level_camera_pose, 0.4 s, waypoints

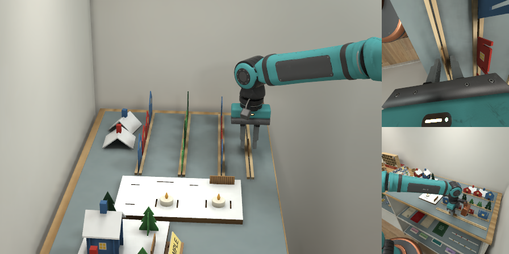R 186 853 1657, 0 100 0, -100 0 4, 24. Base. Camera 893, 1 44 90, 100 -2 0
R547713664500600500400500504024 B500500500

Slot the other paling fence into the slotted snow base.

R546714664500600500400500504000
